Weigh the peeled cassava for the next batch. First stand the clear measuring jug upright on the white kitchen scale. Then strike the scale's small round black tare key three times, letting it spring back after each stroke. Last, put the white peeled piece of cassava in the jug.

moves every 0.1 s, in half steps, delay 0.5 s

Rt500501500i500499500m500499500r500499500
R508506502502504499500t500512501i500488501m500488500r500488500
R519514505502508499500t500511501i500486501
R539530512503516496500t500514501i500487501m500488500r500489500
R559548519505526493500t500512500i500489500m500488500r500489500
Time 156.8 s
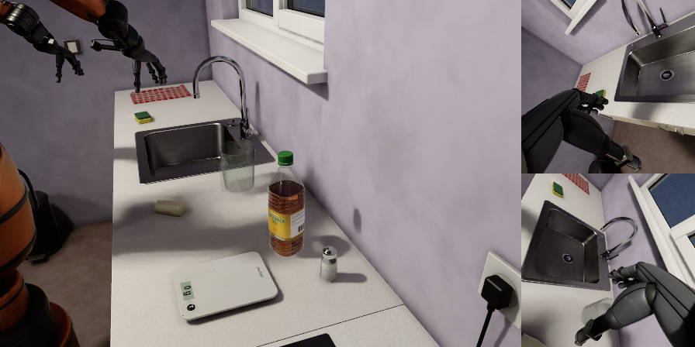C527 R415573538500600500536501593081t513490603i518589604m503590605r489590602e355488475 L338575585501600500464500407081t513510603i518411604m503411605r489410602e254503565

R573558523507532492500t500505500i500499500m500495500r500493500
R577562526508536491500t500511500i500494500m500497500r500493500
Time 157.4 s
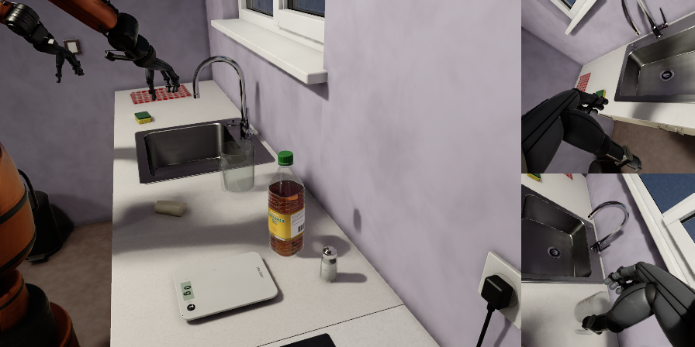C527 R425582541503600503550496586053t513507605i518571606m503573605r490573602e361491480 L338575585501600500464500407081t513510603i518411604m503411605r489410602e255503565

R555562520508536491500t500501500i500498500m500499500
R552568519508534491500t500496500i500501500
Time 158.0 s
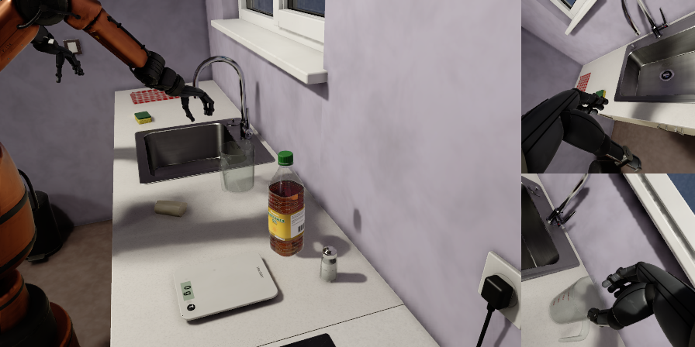C527 R448603549515599508580483558031t513521604i518563605m503566605r490567602e381510486 L339575585501600500464500407081t513510603i518411604m503411605r489410602e254503565

R504528503503510496500
R500510500
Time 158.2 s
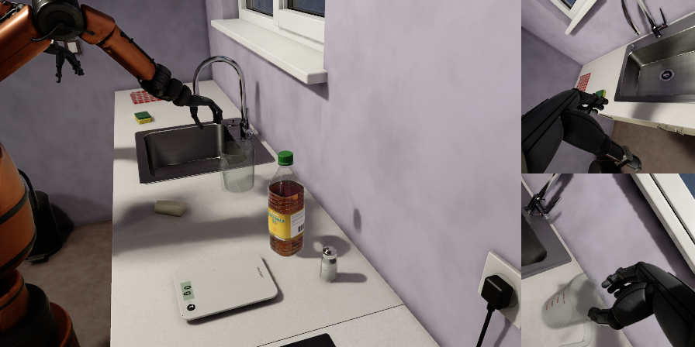C527 R454611551519598508586479547038t513516604i518565605m503566605r490567602e387518488 L338575585501600500464500407081t513510603i518411604m503411605r489410602e254503565

hold
hold
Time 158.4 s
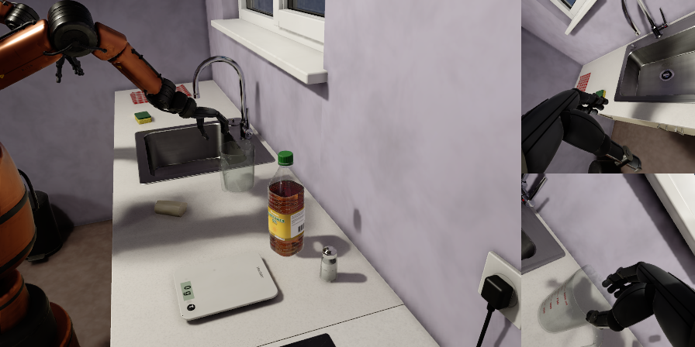C527 R458620552523597508590476537041t513513604i518566605m503567605r490567602e391527491 L339575585501600500464500407081t513510603i518411604m503411605r489410602e254503565

R500500500t500501500i500499500m500499500r500499500
R500508500t500505500i500495500m500495500r500495500
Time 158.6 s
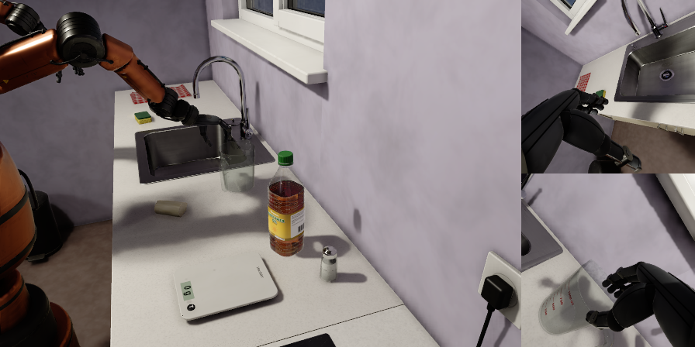C527 R459625553524597509591474531041t513513604i518566605m503567605r490567602e394534492 L339575585501600500464500407081t513510603i518411604m503411605r489410602e255503565

R500520500
R502538499t500505500i500495500m500495500r500495500
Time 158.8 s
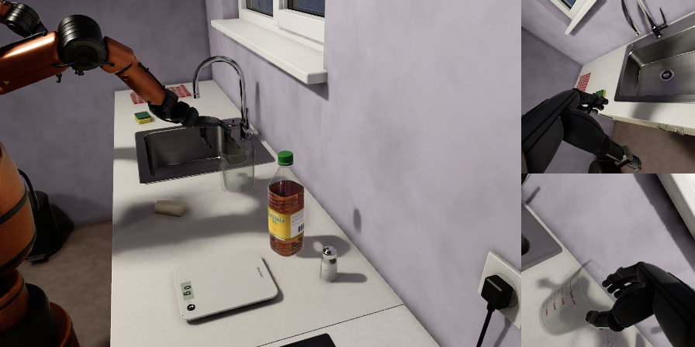C527 R459626553525596509591473531041t513513604i518566605m503567605r490567602e394535492 L338575585501600500464500407081t513510603i518411604m503411605r489410602e254503565

R503552501t500504500i500495500m500495500r500494500
R503558501t500504500i500495500m500495500r500494500
R503556501t500504500i500494500m500495500r500494500
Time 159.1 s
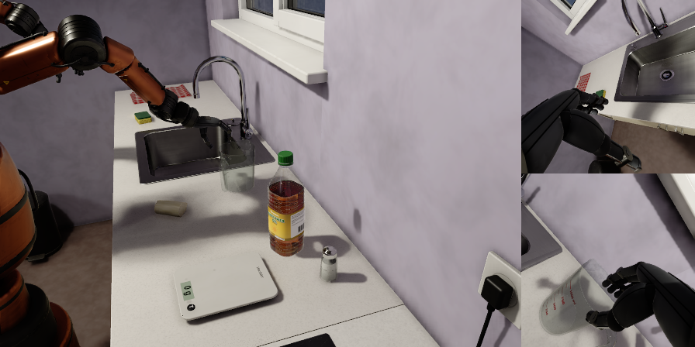C527 R459626553525596509591473531041t513513604i518566605m503566605r490567602e394535492 L338575585501600500464500407081t513510603i518411604m503411605r489410602e254503565

R503542501t500504500i500494500m500495500r500494500
R503526501t500504500i500494500m500495500r500494500
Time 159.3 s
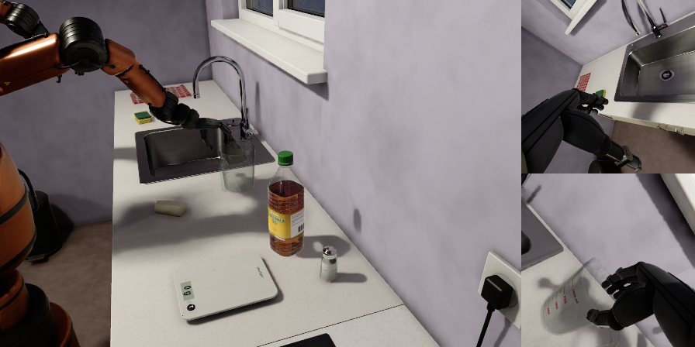C527 R459628553525596509591474531035t513516604i518563605m503563605r490564602e395537493 L338575585501600500464500407081t513510603i518411604m503411605r489410602e255503565

R500512500t500504500i500494500m500495500r500494500
Rt500504500i500494500m500494500r500494500
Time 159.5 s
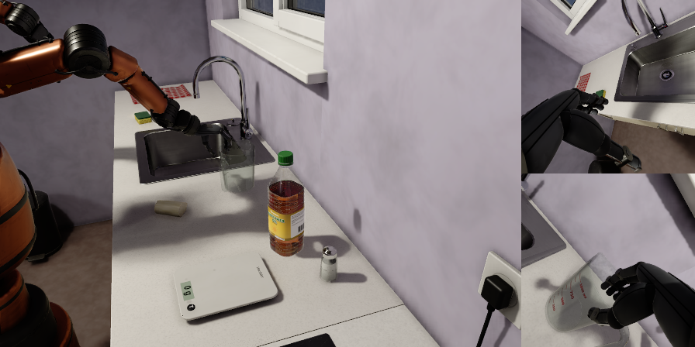C527 R459634553525596509591474531030t513518604i518560605m503560605r490561602e396542494 L338575585501600500464500407081t513510603i518411604m503411605r489410602e255503565

Rt500504500i500494500m500494500r500494500
Rt500505500i500494500m500494500r500494500
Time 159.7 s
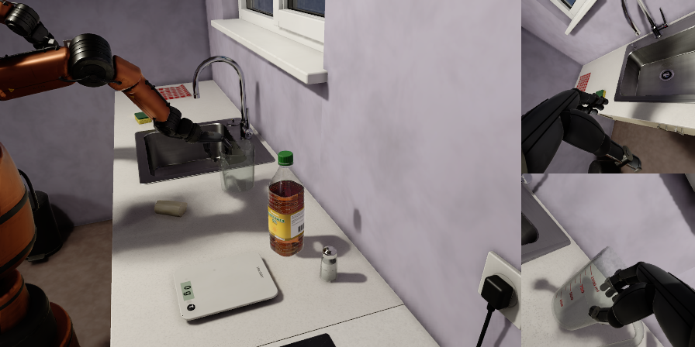C527 R460640553525596509591474531024t513520604i518557606m503557605r490557602e397547495 L339575585501600500464500407081t513510603i518411604m503411605r489410602e255503565

Rt500505500i500494500m500494500r500494500
Rt500505500m500494500
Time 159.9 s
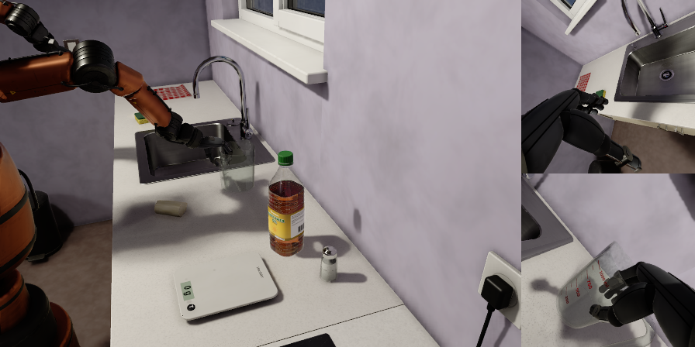C527 R460644553525596509591474531019t513522605i518553606m503554606r490553602e397550495 L339575585501600500464500407081t513510603i518411604m503411605r489410602e255503565

Rt500505500i500497499r500498499
Rt500508497i499494497m500498498r500497499
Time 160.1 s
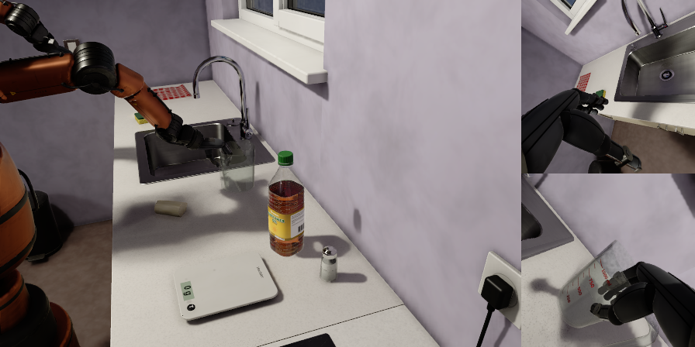C527 R460644553525596509591474531014t513524605i518550606m503551606r490550603e397551495 L338575585501600500464500407081t513510603i518411604m503411605r489410602e255503565

Rt502523490i499486494m500495496r501495498
Rt505535479i498478488m501492494r501494497
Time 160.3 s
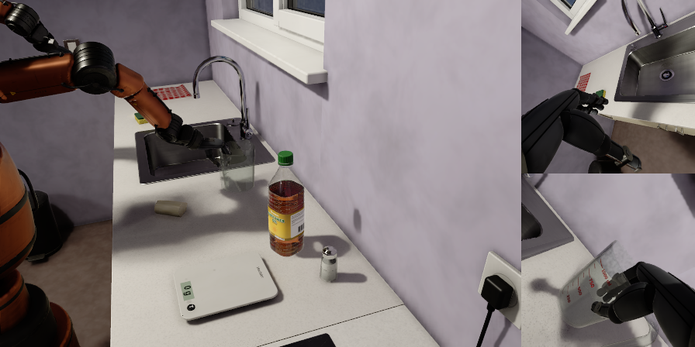C527 R460644553525596509591474531008t513527605i518546606m503547606r490546603e397551495 L338575585501600500464500407081t513510603i518411604m503411605r489410602e255503565

Rt505536477i499476487m501491494r501493496
Rt505535478i501474486m501490495r501495497
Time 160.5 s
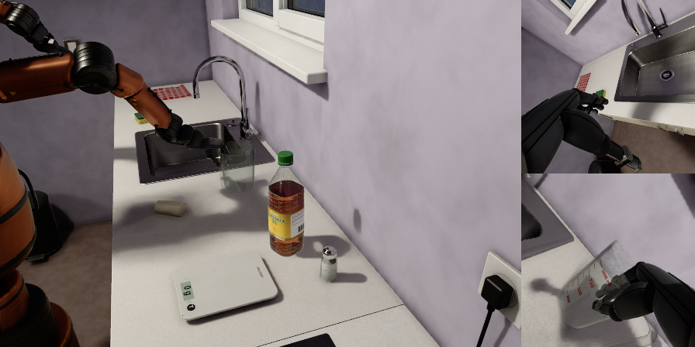C527 R460644553525596509591474531002t513529605i518544606m503544606r489544603e397551495 L338575585501600500464500407081t513510603i518411604m503411605r489410602e255503565

Rt502529484i499477488m499493496r501497499
R500496500t500525488i498480490m501495498r501498499
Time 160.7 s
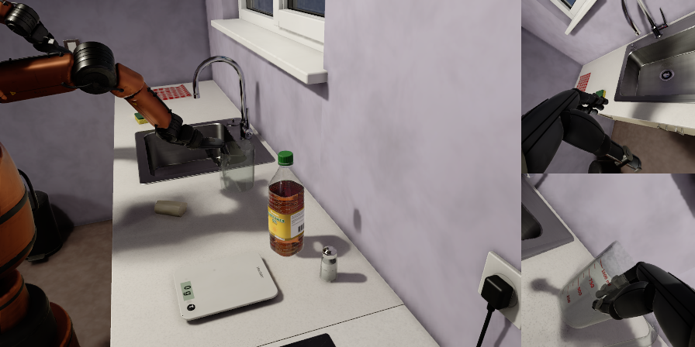C527 R460644553525596509591474531000t513530605i518543606m503542605r489544603e397551495 L338575585501600500464500407081t513510603i518411604m503411605r489410602e255503565

Rt500526487m502496498
Rr500498499
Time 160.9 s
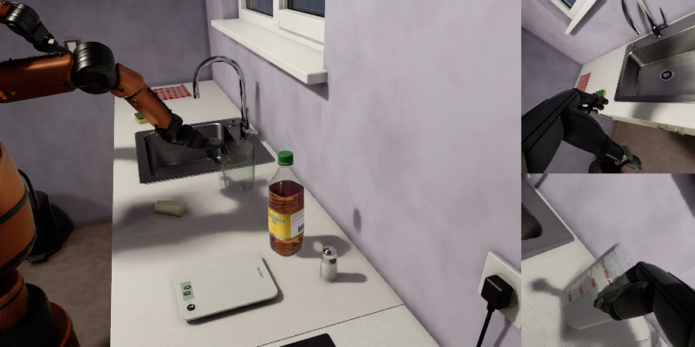C527 R460644553525596509591474531000t513533604i514543605m504541604r490542602e397551495 L339575585501600500464500407081t513510603i518411604m503411605r489410602e255503565

hold
Rt500527486i497482491
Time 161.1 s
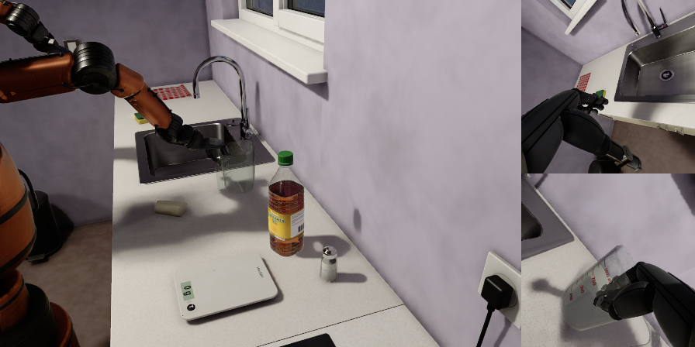C527 R460644553525596509591474531000t515533603i517544606m503540603r489541601e397551495 L339575585501600500464500407081t513510603i518411604m503411605r489410602e255503565

R499492498
R499484498500502500500e500490496
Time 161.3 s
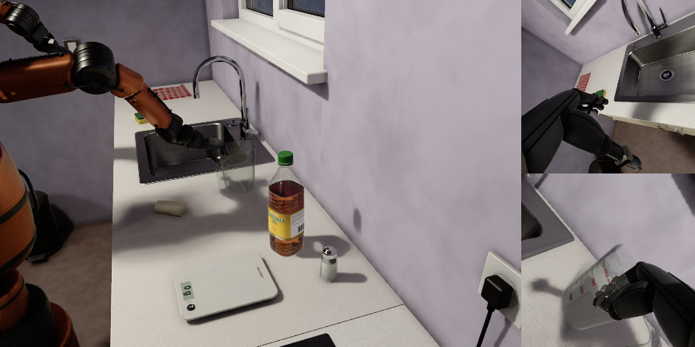C527 R460644553525597509591474531000t515532604i518543606m502539603r490541602e397551495 L339575585501600500464500407081t513510603i518411604m503411605r489410602e255503565

R501466493500508500500e497474495
R500442484499516498500e493452495
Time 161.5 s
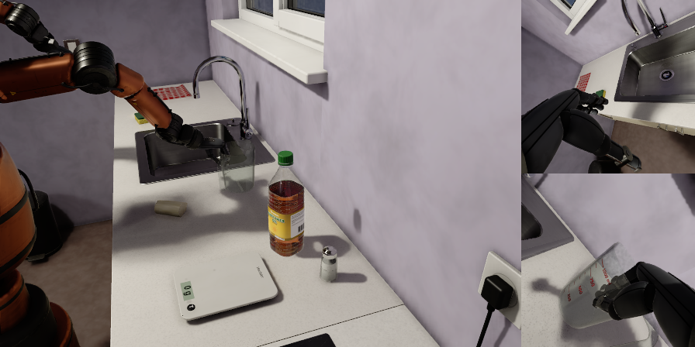C527 R460644553525596509591474531000t515532604i518542606m504540604r490542602e397550495 L339575585501600500464500407081t513510603i518411604m503411605r489410602e255503565

R502430467499524498500t501530483i497480489m499494496r501496498
R504436445500530500500t501533480i497478487m500493495r501495498
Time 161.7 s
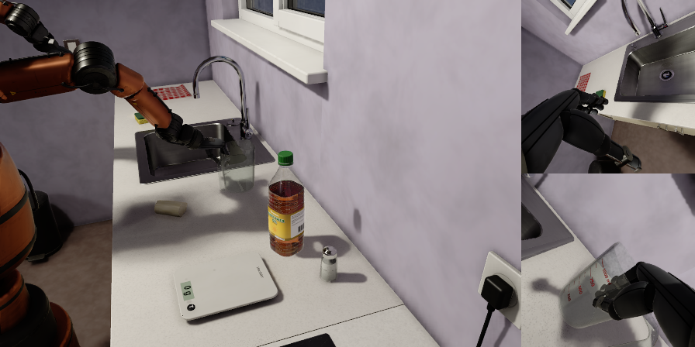C527 R460644553525596509591474531000t515532604i518542606m505540604r489542602e397550495 L339575585501600500464500407081t513510603i518411604m503411605r489410602e255503565

R504450426500534500500t502536477i497476486m500492495
R506468414500536500500i497475486
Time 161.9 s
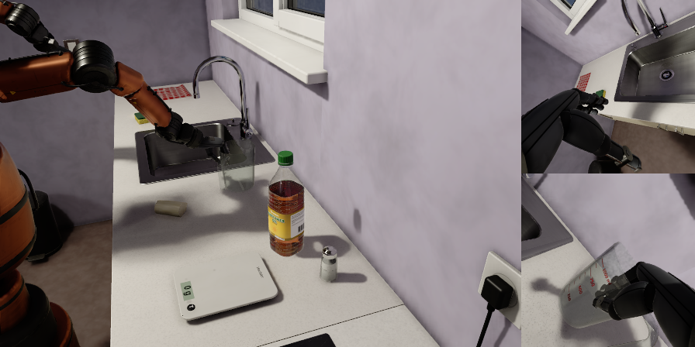C527 R460643553525597508592474530000t515532604i518542606m505540604r489542602e397549495 L339575585501600500464500407081t513510603i518411604m503411605r489410602e255503565

R509482406500534500500
R509492398499532498500r501495498e498484464
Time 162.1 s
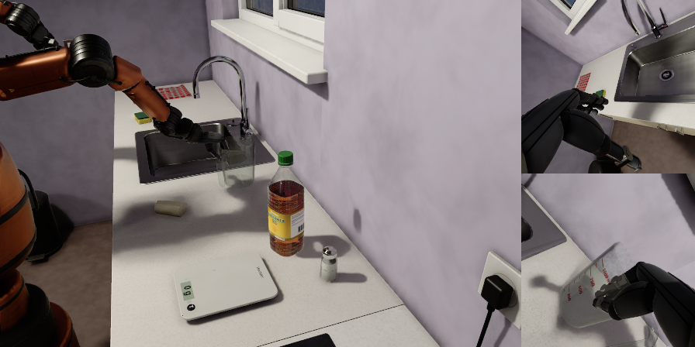C527 R460637551525596507593474525000t515532604i518542606m505540604r489542602e396544494 L339575585501600500464500407081t513510603i518411604m503411605r489410602e255503565

R509496394499532498500e499488462
R509498394500530500500e498490464
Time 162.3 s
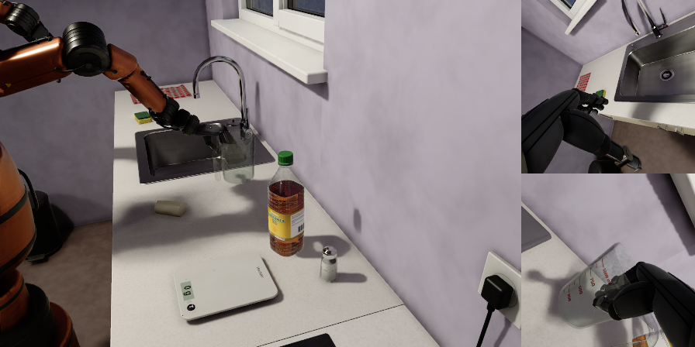C527 R461630546526596504595474514000t515532604i518543606m503540604r490542602e395538493 L338575585501600500464500407081t513510603i518411604m503411605r489410602e255503565

R510498396500530500500
R508498397500530500500
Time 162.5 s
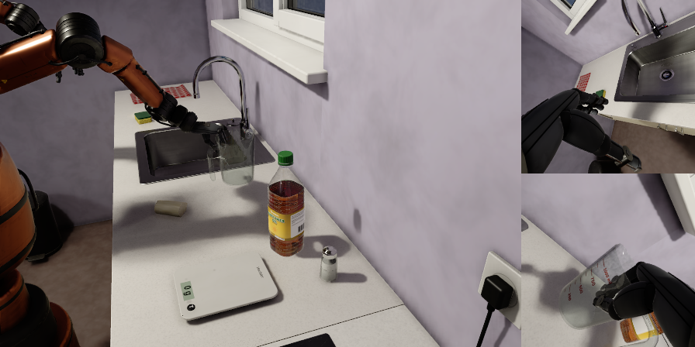C527 R462626536526596501596474501000t515533604i518543606m506540604r490541602e394533490 L338575585501600500464500407081t513510603i518411604m503411605r489410602e255503565

R509496398500530500500
R510498396498530501500
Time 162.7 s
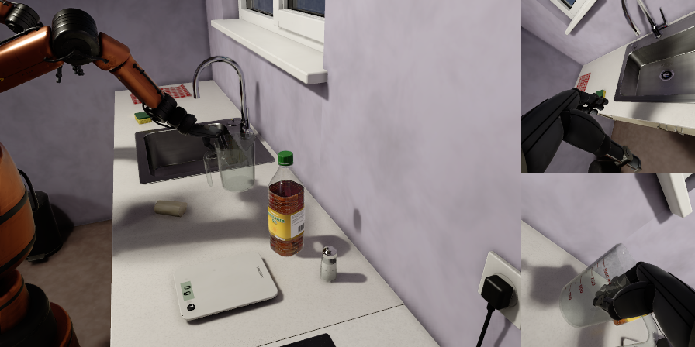C527 R463625525527596497596473489000t515533604i518543606m506540604r490541602e394531486 L339575585501600500464500407081t513510603i518411604m503411605r489410602e255503565

R510500396497530499500e500502468
R510498396499530498500
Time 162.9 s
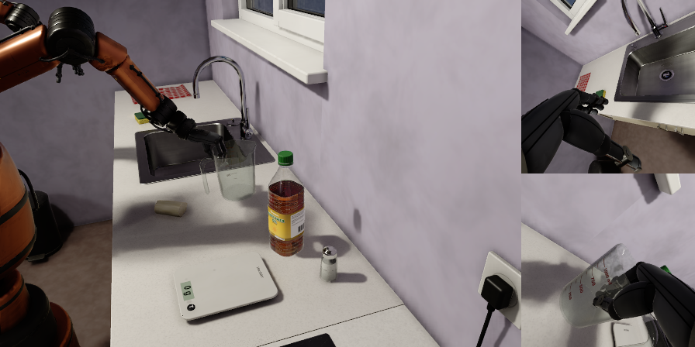C527 R464625513526596494594473478000t515533604i518543606m506540604r490541602e393530482 L339575585501600500464500407081t513510603i518411604m503411605r489410602e254503565

R508500397500532500500
R509500398500532500500
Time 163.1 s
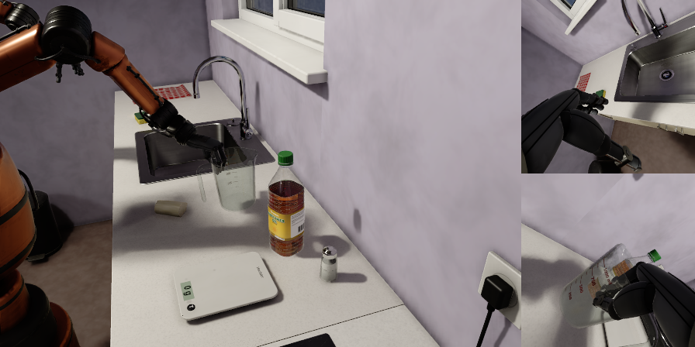C527 R465625501525596492591474467000t515533604i518543606m506540604r490541602e393529479 L339575585501600500464500407081t513510603i518411604m503411605r489410602e254503565

R509506406500532500500
R507514411497532499500
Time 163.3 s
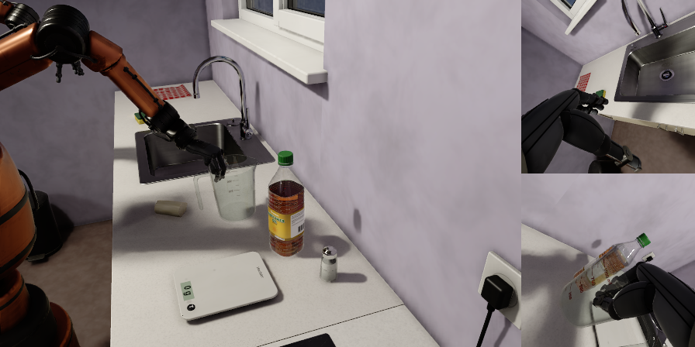C527 R466625490523597489586474457000t515533604i518543606m506540604r490541602e393528476 L339575585501600500464500407081t513510603i518411604m503411605r489410602e254503565

R506522425497528499500t500535478m498491495
R505532444500524500500
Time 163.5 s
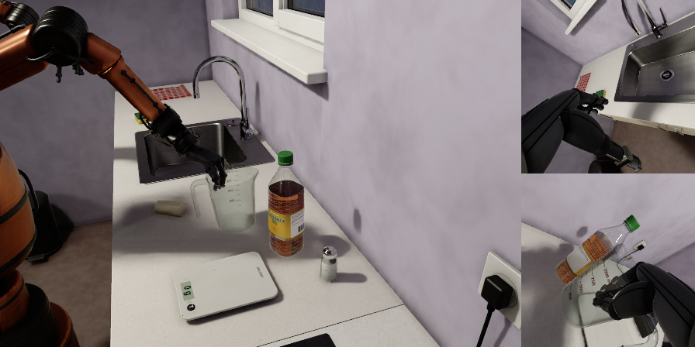C527 R467625478522596486581473447000t515533604i518543606m506540604r490541602e393529472 L339575585501600500464500407081t513510603i518411604m503411605r489410602e255503565

R504532463500518500500
R501526481499512498500i497475485m500493496
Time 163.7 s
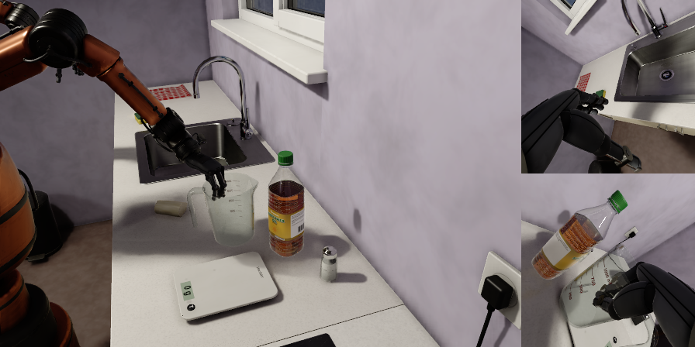C527 R468625467520596483574474438000t515533604i518543606m506540604r490541602e393529469 L339575585501600500464500407081t513510603i518411604m503411605r489410602e255503565

R498514492499508498500
R499504498
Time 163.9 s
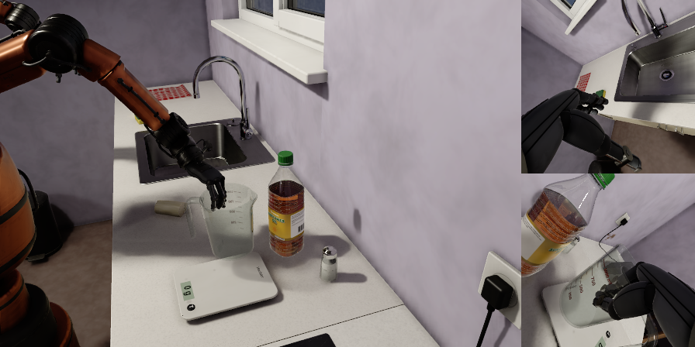C527 R469627456518596480565473429000t515533604i518543606m506540604r490541602e394532467 L338575585501600500464500407081t513510603i518411604m503411605r489410602e255503565

R500498500
hold
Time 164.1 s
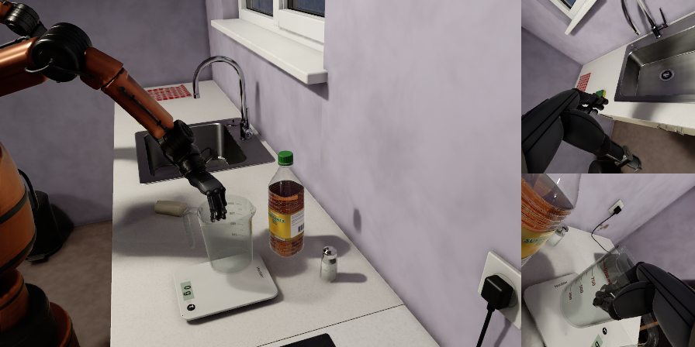C527 R470631450516596479558474423000t515533604i518543606m504540604r490541602e395537466 L339575585501600500464500407081t513510603i518411604m503411605r489410602e255503565

hold
R501504502498500501500
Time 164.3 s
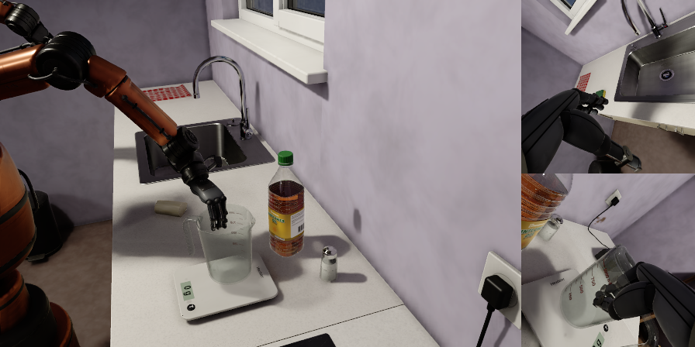C527 R470634447515596478554473420000t515533604i518543606m504539604r490541602e396540466 L339575585501600500464500407081t513510603i518411604m503411605r489410602e255503565

R505510504497500502500
R506514506494500501500
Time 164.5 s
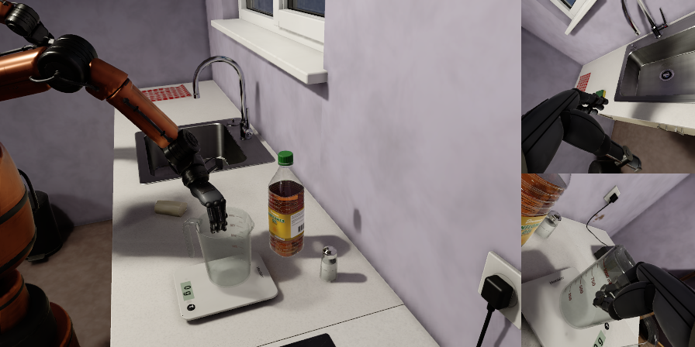C527 R470635447515596478553473419000t515533604i518543606m504539604r490541602e396541466 L339575585501600500464500407081t513510603i518411604m503411605r489410602e255503565

R506516506
R502514503
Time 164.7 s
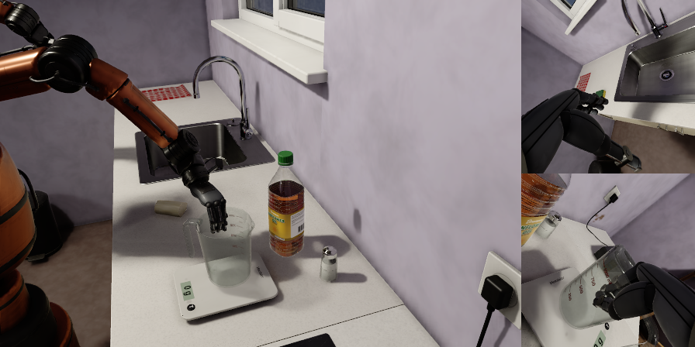C527 R470635447515596478553473420000t515533604i518543606m504539604r490541602e396541466 L339575585501600500464500407081t513510603i518411604m503411605r489410602e255503565

R500506500
R500502500t499535478m501494496e502508495
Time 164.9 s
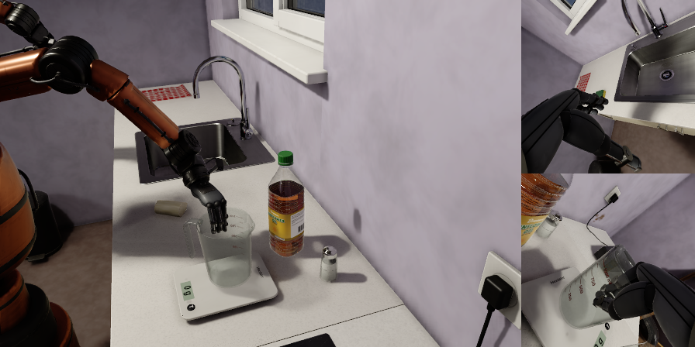C527 R470636447514596477553473420000t515533604i518543606m504539604r490541602e397542466 L338575585501600500464500407081t513510603i518411604m503411605r489410602e255503565

hold
hold
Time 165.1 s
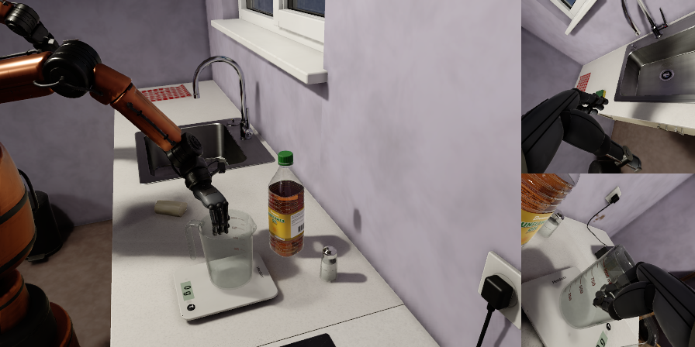C527 R471637448514596475553471420000t515533604i518543606m504539604r490541602e397545467 L339575585501600500464500407081t513510603i518411604m503411605r489410602e255503565

Rm498492495
Rt499527486i498481490r500496498
